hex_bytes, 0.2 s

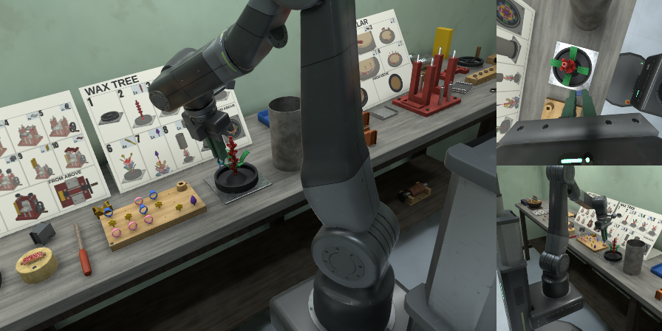R -116 453 763, 14 97 17, 75 0 -66, 11. Base. Camera 584, -6 54 84, 99 10 0

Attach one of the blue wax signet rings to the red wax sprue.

90B8EA82E7606FAB4BFFF800800800
